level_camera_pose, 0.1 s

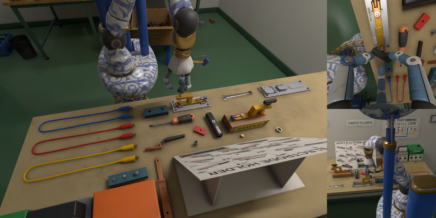R 67 450 480, 0 100 -1, -43 0 -90, 38, tips 0 -27 147, 22 14 146, -23 14 146. Base. Camera 583, 1 78 62, 100 -1 0
R517613370500600499457500410038t500500500i500500500m500500500 B500500500

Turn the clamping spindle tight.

R517613372500600499418500443037t500501500i498500500
